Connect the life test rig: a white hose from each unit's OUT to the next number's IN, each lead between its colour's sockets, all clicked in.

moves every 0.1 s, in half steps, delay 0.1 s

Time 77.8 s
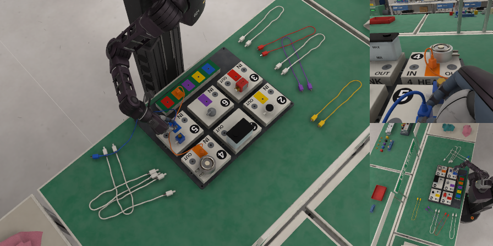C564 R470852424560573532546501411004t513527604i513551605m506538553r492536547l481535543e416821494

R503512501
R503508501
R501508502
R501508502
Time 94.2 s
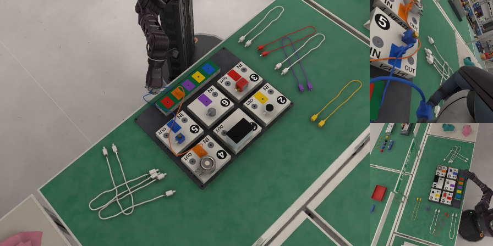C564 R455833459465593495515500401005t513526604i513549605m505538552r491535547l482535543e449810548

B498548523
Rt502513496r500501500 B498539519
B498531515
B499521510
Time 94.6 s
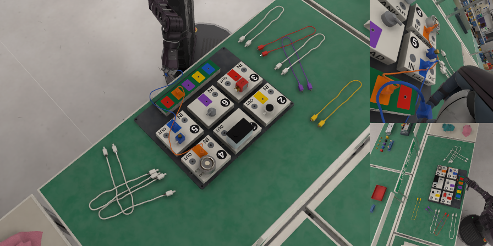C564 R467833474465593493520500402005t513526604i513549605m505538552r491535547l482535543e455810560

B500512505
hold
hold
hold
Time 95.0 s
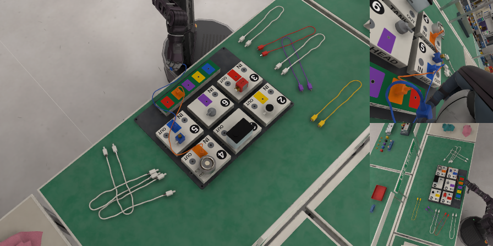C564 R470833480465593492522500403005t513526604i513549605m505538552r491536547l482535543e457810565

hold
hold
hold
hold
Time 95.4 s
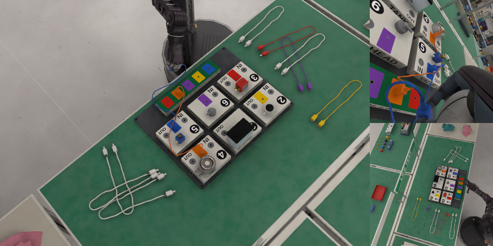C564 R470833479465593492522500403005t513526604i513549605m505538552r491536547l482535543e456810565

hold
R512498507503500483500e488486501
R523496513506500467500e485484503
R539496519509500456500e486486507
